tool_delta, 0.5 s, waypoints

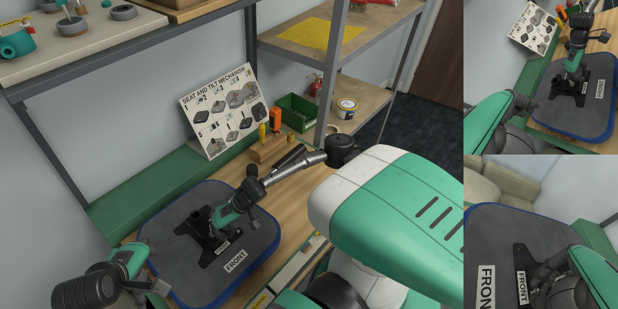R -84 870 521, 3 100 0, -99 3 -14, 3, tips 15 37 125, 23 56 125, 7 55 126, -10 42 59, -22 40 54. L -223 609 272, 0 100 1, -2 1 -100, 96, tips 15 12 123, 21 -106 124, 4 -106 125, -13 -107 122, -28 -104 102. Base. Camera 1027, -5 69 72, 100 8 0

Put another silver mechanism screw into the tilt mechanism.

R541594507498500500497t500506498i499498499m500498499r500500500l501499499 L500500500500500500500 B500500500
